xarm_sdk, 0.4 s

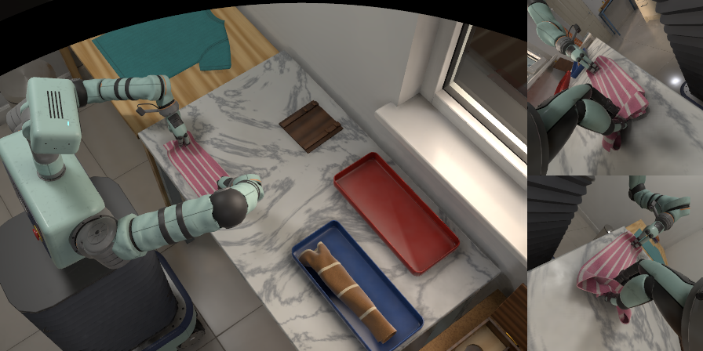R 445 -130 29, 0 3 -100, -7 100 3, 1, tips 11 33 104, 18 47 104, 4 46 106. L 429 120 28, 0 -3 -100, -7 100 -3, 1, tips 13 -28 105, 17 -41 105, 4 -42 105. Base. Camera 78 -982 1694, 26 44 -86, 83 -56 -4
right.set_servo_cartesian([444.8, -130.4, 28.6, 178.0, -0.2, -176.3])
right.set_gripper_position(14)
right.move_thumb(11.3, 32.7, 104.1)
right.move_index(17.6, 47.2, 104.4)
right.move_middle(3.6, 46.2, 105.7)
left.set_servo_cartesian([429.1, 119.5, 27.6, -178.2, 0.1, -176.2])
left.set_gripper_position(9)
left.move_thumb(12.9, -28.1, 105.0)
left.move_index(17.4, -41.3, 105.2)
left.move_middle(4.3, -41.7, 104.9)
base.move(0.0, 0.0, 0.0)

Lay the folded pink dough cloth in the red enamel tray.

right.set_servo_cartesian([458.8, -130.4, 90.0, 178.1, -0.2, -176.3])
right.set_gripper_position(0)
right.move_thumb(14.5, 51.0, 96.4)
right.move_index(17.0, 37.4, 100.3)
right.move_middle(4.3, 38.0, 102.3)
left.set_servo_cartesian([443.4, 120.6, 89.2, -178.2, 0.1, -176.2])
left.set_gripper_position(0)
left.move_thumb(14.8, -49.9, 96.1)
left.move_index(16.0, -28.0, 99.1)
left.move_middle(4.1, -35.5, 101.7)
base.move(0.0, -0.1, 0.0)
